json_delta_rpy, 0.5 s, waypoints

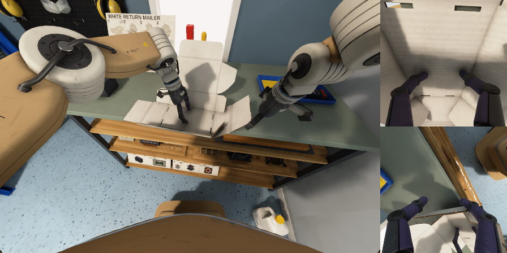R 396 -224 112, 35 -3 -94, -68 68 -27, 65, tips 0 -41 146, 0 41 147. L 500 11 19, -5 -31 -95, 99 -15 0, 64, tips 0 41 146, 0 -40 146. Base. Head 0 52. Camera 102 -1 434, 62 0 -79, 0 -100 0

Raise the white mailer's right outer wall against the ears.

{"right": {"position": {"x": 20.8, "y": 29.2, "z": 19.0}, "rotation": {"roll": 18.9, "pitch": -1.9, "yaw": 10.0}, "grip": 0.50, "thumb": {"thumb_x": 0.0, "thumb_y": 0.2, "thumb_z": 0.0}, "index": {"index_x": 0.0, "index_y": -2.6, "index_z": 0.0}}, "left": {"position": {"x": -1.0, "y": -0.3, "z": -13.4}, "rotation": {"roll": 0.4, "pitch": -0.3, "yaw": 0.0}, "grip": 0.53, "thumb": {"thumb_x": 0.0, "thumb_y": -1.5, "thumb_z": 0.7}, "index": {"index_x": 0.0, "index_y": -4.0, "index_z": 2.0}}}
